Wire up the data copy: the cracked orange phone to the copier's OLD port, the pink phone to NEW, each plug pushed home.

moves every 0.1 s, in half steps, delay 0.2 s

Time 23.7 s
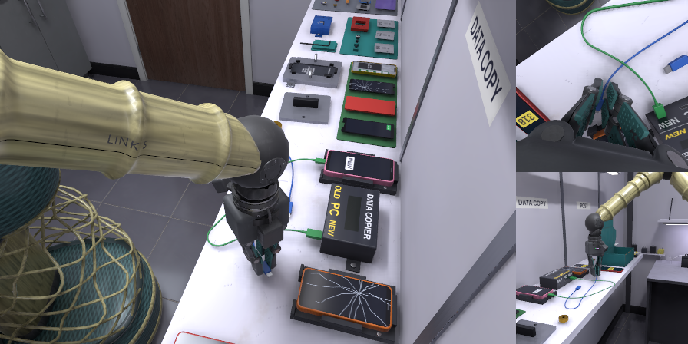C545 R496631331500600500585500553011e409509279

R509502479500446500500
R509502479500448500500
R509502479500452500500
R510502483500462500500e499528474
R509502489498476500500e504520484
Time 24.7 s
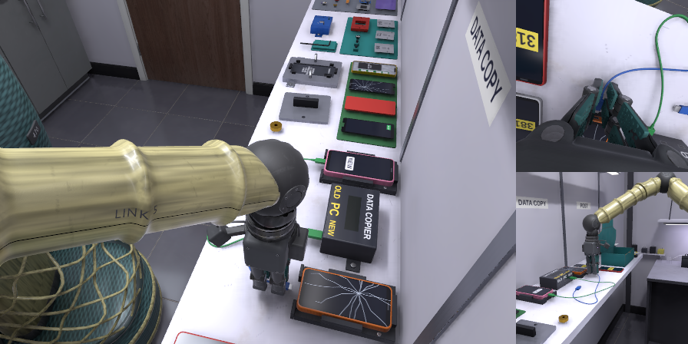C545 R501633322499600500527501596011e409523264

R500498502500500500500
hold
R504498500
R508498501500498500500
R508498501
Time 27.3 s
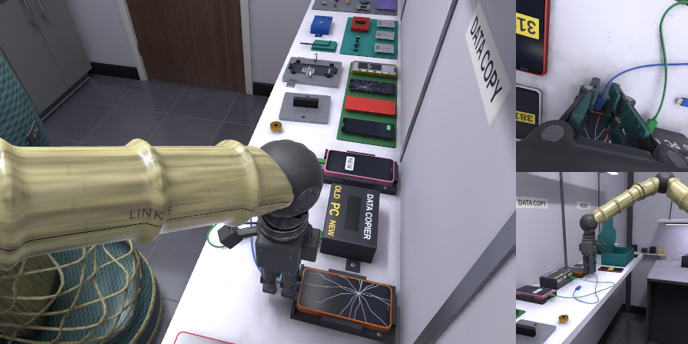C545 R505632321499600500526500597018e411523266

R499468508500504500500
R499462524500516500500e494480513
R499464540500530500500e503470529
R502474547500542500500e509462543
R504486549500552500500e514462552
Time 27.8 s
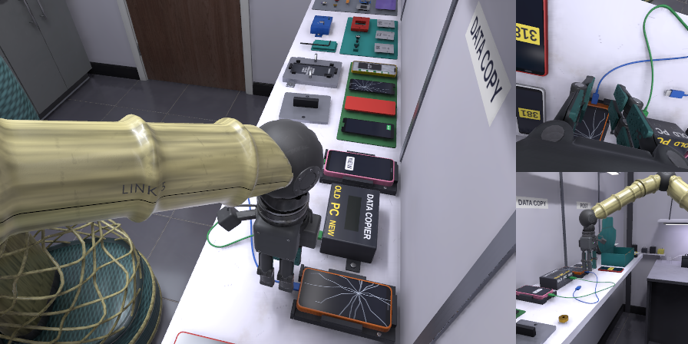C545 R505626325499600500534500594036e410521267

R504496547500556500500e516464554
R505498545500554500500e515466556
R506498547502554500500e517468560
R506500551502554500500e517470562
R506502551500554500500e518470565
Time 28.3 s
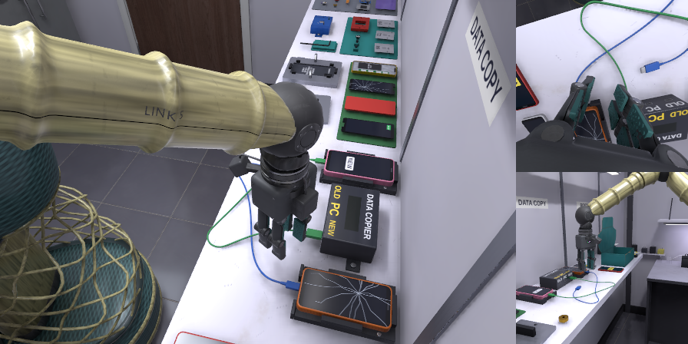C545 R506623337499600500575501566036e414510281

R508506551500552500500e518472567
R508506553500552498500e520476569
R507508555500552498500
R509510558500550500500
R509514560502546500500
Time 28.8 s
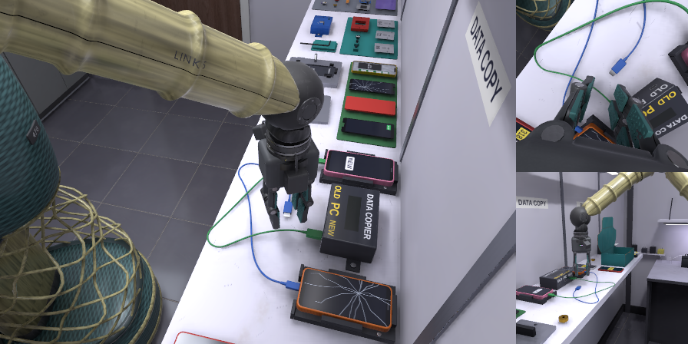C545 R508625351500600500598500521036e419502300

R509518556502538500500e521494563
R507518545500530500500e520500551
R504518533500516500500
R504516519
R501510506
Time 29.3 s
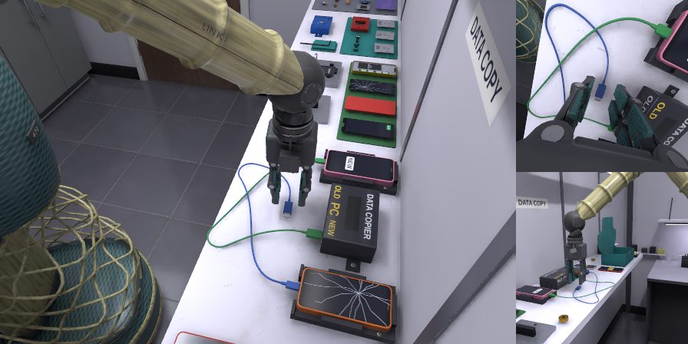C545 R510629366499600500599501484036e425499319

R500502502500500498500
hold
hold
R498512498500502500491
R499524494
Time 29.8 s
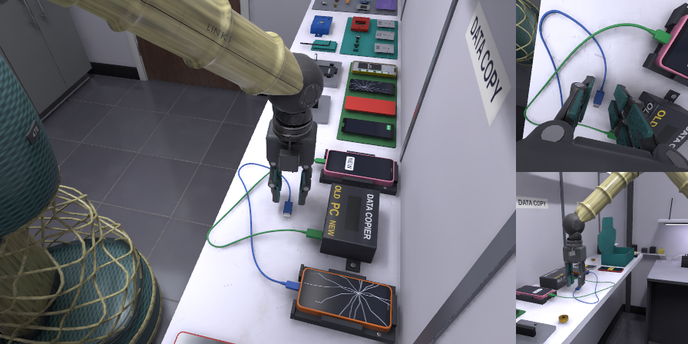C545 R511631367500600500599500483036e427500322

R498526496
R498522500
R498514502
R500508500
hold
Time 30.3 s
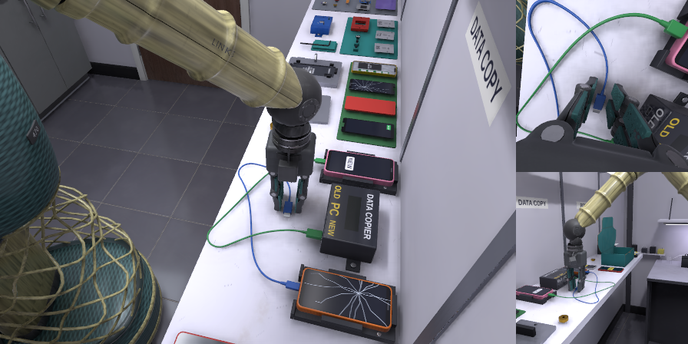C545 R510637366500600500598500482027e429501323

hold
R500502500500500500473
hold
hold
hold
hold
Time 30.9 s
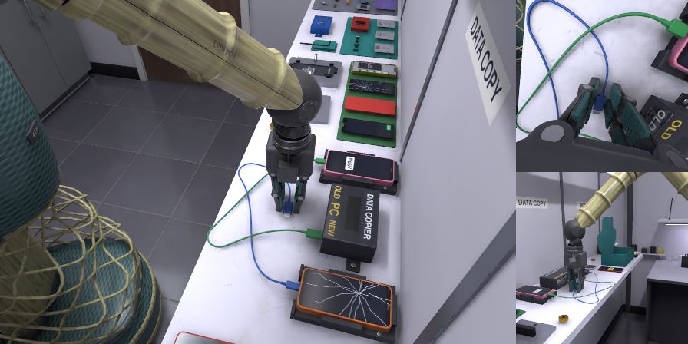C545 R510637366500600500598500482015e429502323

R500502500
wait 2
R500490500
R502478502500494500500e492498485
R503476506500476500500
R505482507500456500500
R505488507500446500500
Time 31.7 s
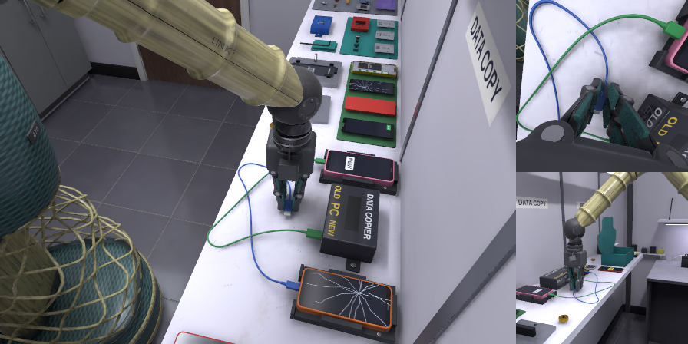C545 R511635367500600500599500484015e429501322

R503492506500444500500e509522459
R503496504500444500500e511526457
R506498501500444500500
R506498501500444500500
R506498501500444500500e511528463
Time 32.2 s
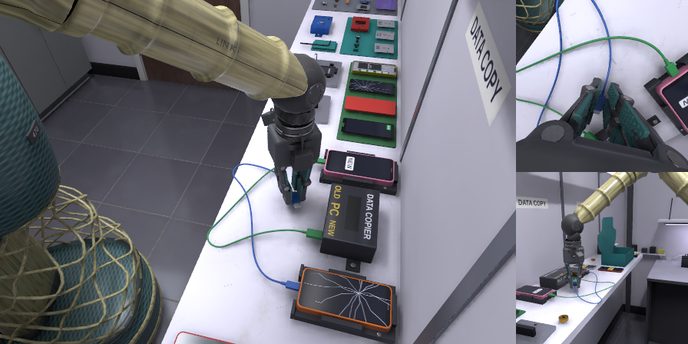C545 R512632368500600500595500532015e430506312

R506500499500444500500
R508500497500444500500e512530465
R511500495500444500500e512530467
R511502495500446500500e512530469
R511502495500452500500e509526475
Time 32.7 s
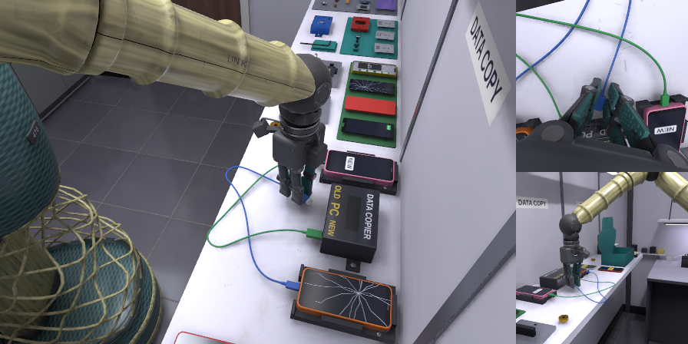C545 R514632368500600500564500577015e433513303

R511502495500462500500e508522481
R513502495500476498500e507516489
R510502499500488498500e506510497
R506502501
hold
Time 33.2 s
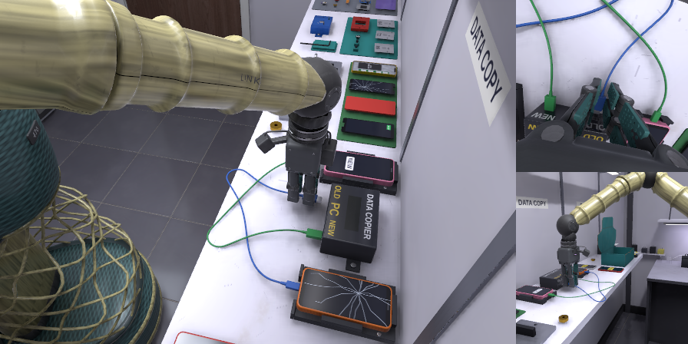C545 R517632366500600501529500596015e435520297

hold
R498500500
hold
R504500500498498500500
R508498501
R510498499
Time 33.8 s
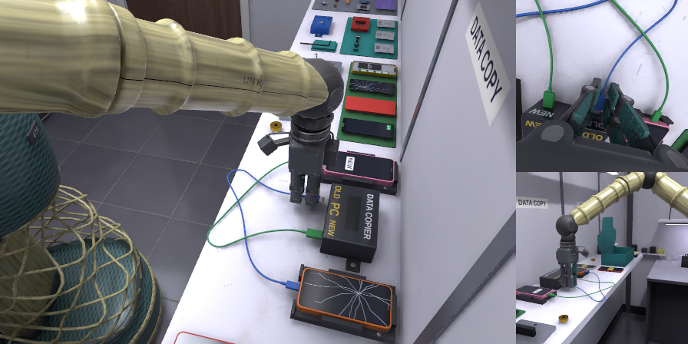C545 R518633366500600500527500596015e436520297

R508498497
R508500497
R510500499
R510498497
R510498497
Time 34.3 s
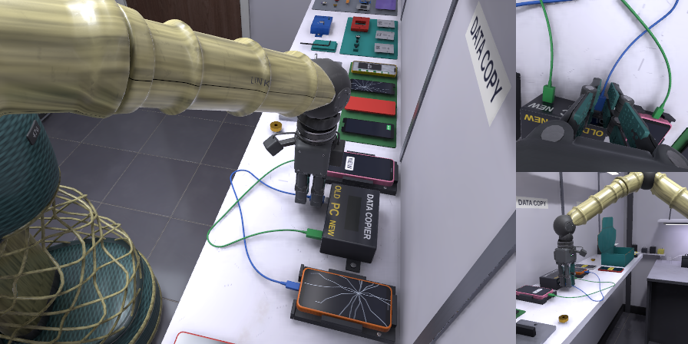C545 R521633366500600500526500597015e437521298

R513498495
R515498496
R515498496
R515498496
hold
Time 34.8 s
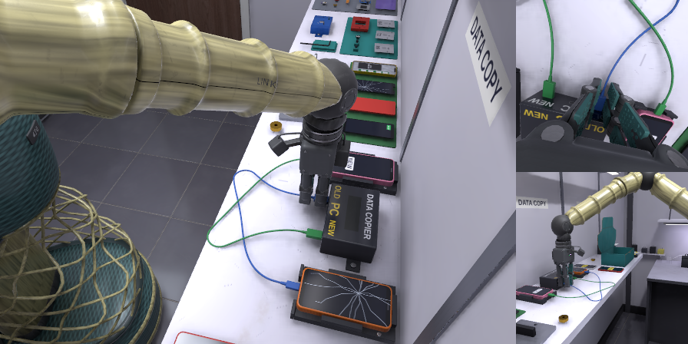C545 R522632366499600500526500597015e438522298

hold
R506500497
R500500500
R498500500
R498498500
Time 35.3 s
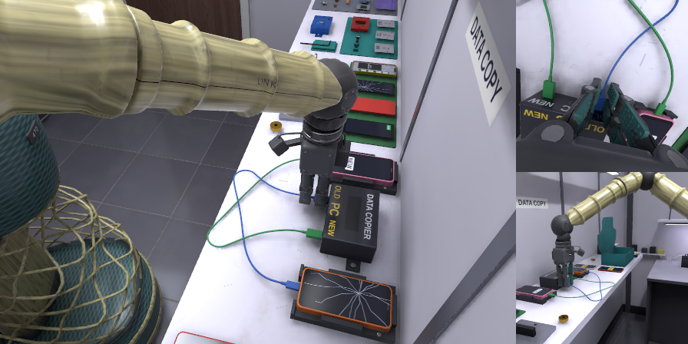C545 R522633365499600500526500597015e438522298

R498498500
hold
hold
R498498500500500500510
R498498500500500500509
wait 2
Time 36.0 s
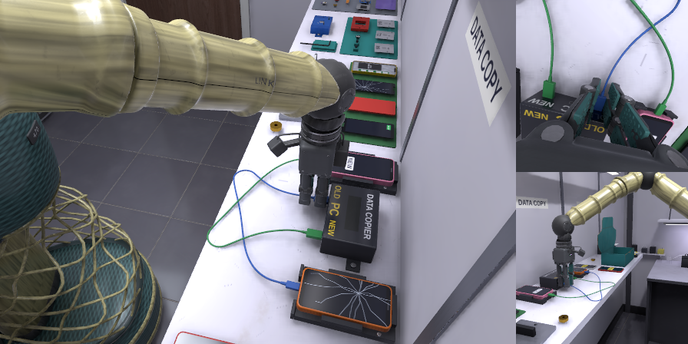C545 R522633365500600500526500597023e437521298

R498492502e499502494
R498476502
R492452503500500500540
R483424506500500500540e471470492
R469410510500500502540e461466487
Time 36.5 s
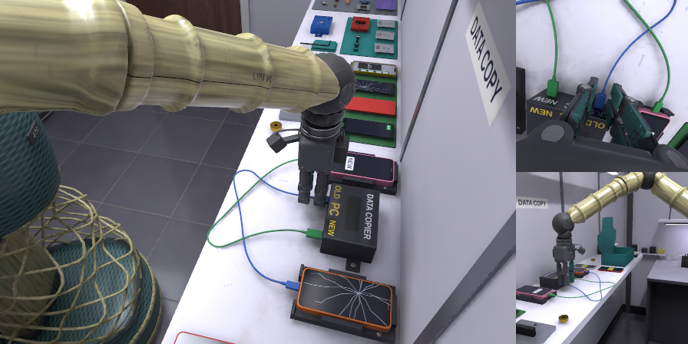C545 R522629365500600500526500597024e437521297

R456410513500500502520e455462489
R452422514e455462490
R452436514500500500500e459466491
R458454513e467476492
R473472509
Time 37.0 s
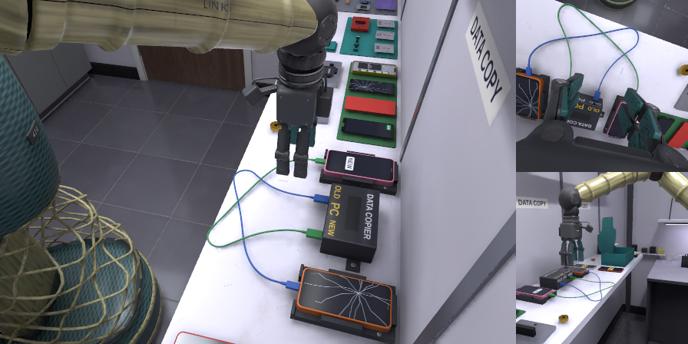C545 R512606368500600500526500597070e426511295

R485488504
hold
hold
hold
R500500502
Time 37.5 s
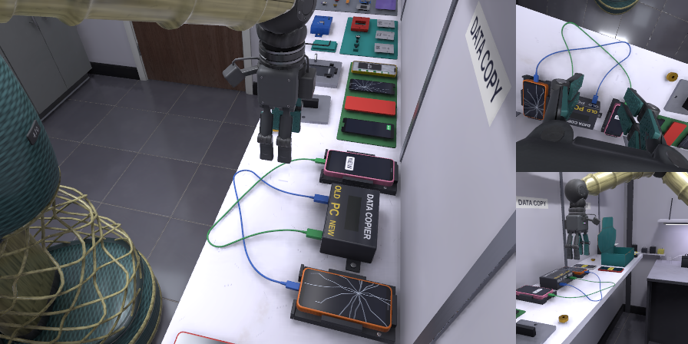C545 R506601370500600500526500597070e420507293

hold
hold
R500500502
hold
hold
